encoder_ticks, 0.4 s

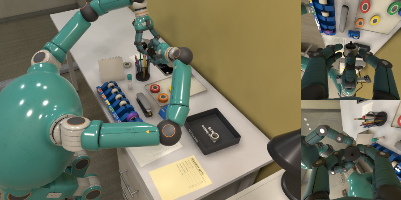R joints 111 57 -38 88 -50 68 -37, 536 18 295, -12 92 -38, 2 -38 -92, 25, tips 0 -21 144, 12 21 146, -12 22 146. L joints 147 57 -71 78 -57 92 70, 535 27 300, 2 -41 -91, 99 12 -3, 40, tips 0 29 145, 12 -28 147, -12 -29 147. Torso joints 274. Base. Camera 35 -934 985, 34 65 -68, 88 -47 0
3312,2700,1614,3052,1477,2822,1624,25,0,-21,144,12,21,146,-12,22,146,3718,2695,1240,2939,1398,3099,2845,40,0,29,145,12,-28,147,-12,-29,147,274,0,0,2048

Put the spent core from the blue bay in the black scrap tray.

3311,2700,1614,3052,1477,2822,1624,11,0,21,117,12,-15,128,-12,-14,128,3718,2695,1240,2939,1399,3099,2845,50,0,34,145,12,-33,147,-12,-34,147,274,0,0,2048
